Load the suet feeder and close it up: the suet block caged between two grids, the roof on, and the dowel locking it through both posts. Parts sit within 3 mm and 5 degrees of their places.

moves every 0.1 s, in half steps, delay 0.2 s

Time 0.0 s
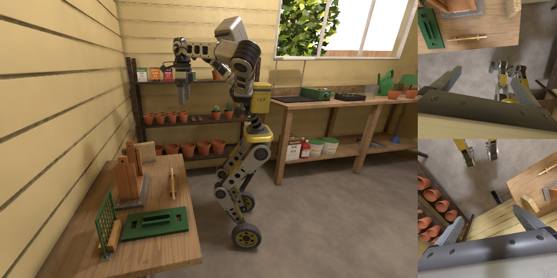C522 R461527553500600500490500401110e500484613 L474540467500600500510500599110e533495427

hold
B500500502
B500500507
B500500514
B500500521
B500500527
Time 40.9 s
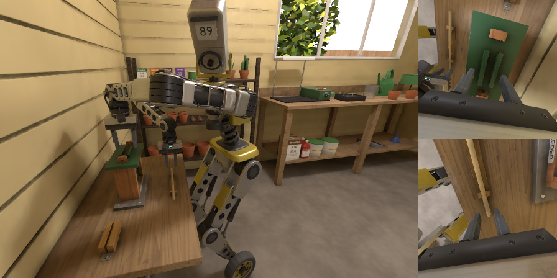C522 R454621460500600500402500479030e405532502 L419577425500600500402500479056e474517380

R500516500500500500470 L554462415
R500508500 L556464416e574484446
R500502500 L554464420498500499500
L550468422
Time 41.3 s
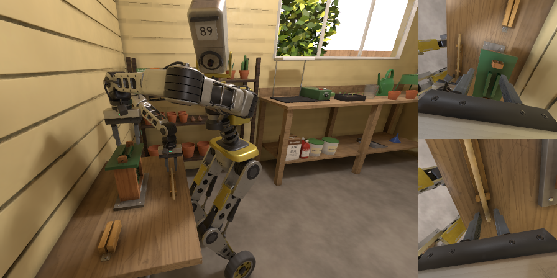C522 R454626460500600500402500479013e406536501 L430567408500600501402500479056e487513368

L541474436
L529482456
L514490476
L505496489
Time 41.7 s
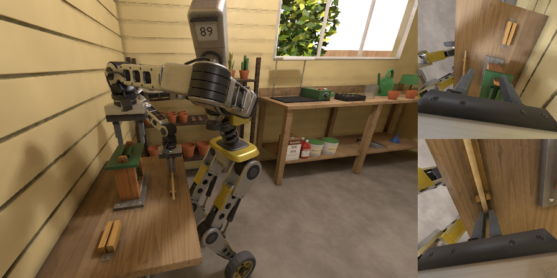C522 R454626460500600500402500479009e406537501 L440561393499600500402500479056e502511359

hold
hold
R500480500e499478497
R497458501
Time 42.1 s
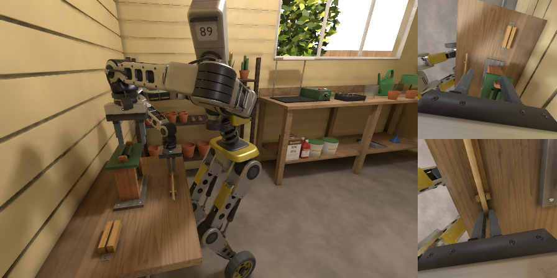C522 R454626460500600500402500479009e406537501 L441560391500600500402500479056e505511357

R487436512
R476422526
R462420539
R451422549
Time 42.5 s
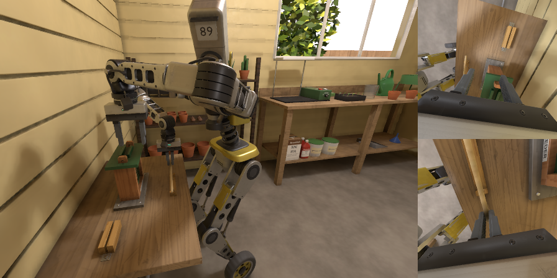C522 R452615462500600500402500479009e405530504 L441560390500600500402500479056e505511357

R446424554
R445426555
R443430556e534468620
R441436560
